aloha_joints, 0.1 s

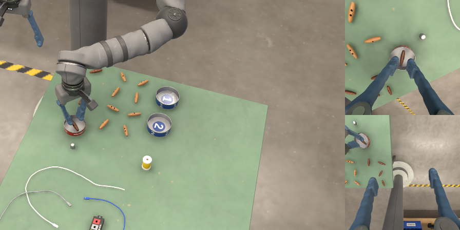R joints 101 40 -89 111 -118 117 -147, 469 -147 1060, 0 0 -100, 0 -100 0, 124. L joints 74 15 -83 75 109 -108 129, 587 38 856, 0 0 -100, 58 -81 0, 20. Camera 1635 230 2300, -60 6 -79, -5 99 12
[1.299, 0.261, -1.453, 1.301, 1.903, -1.878, 2.251, 0.16, 1.765, 0.695, -1.547, 1.936, -2.058, 2.034, -2.571, 1.00]

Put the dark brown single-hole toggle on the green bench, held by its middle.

[1.284, 0.258, -1.454, 1.292, 1.883, -1.863, 2.239, 0.16, 1.765, 0.695, -1.547, 1.936, -2.058, 2.034, -2.571, 1.00]
